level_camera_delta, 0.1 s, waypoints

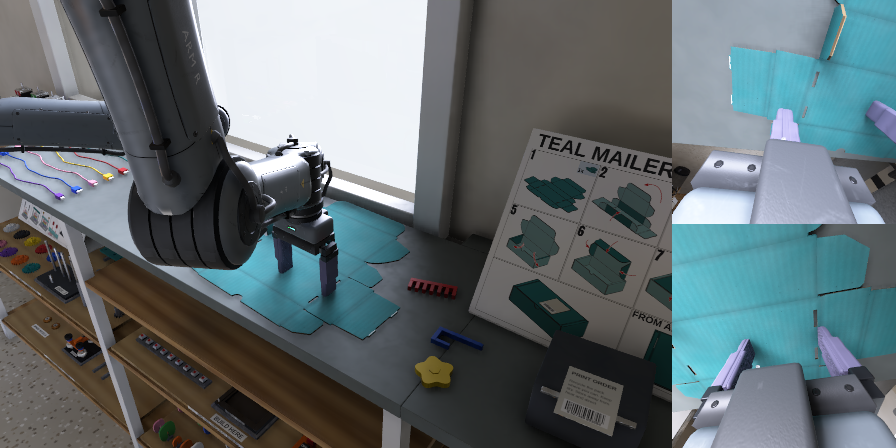R -62 550 740, 1 100 0, 76 0 -65, 92. L -226 516 851, 1 100 1, 75 0 -66, 0. Base. Camera 565, -1 52 86, 100 2 0

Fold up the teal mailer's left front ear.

R495510497499500500502 L473502497499498500500
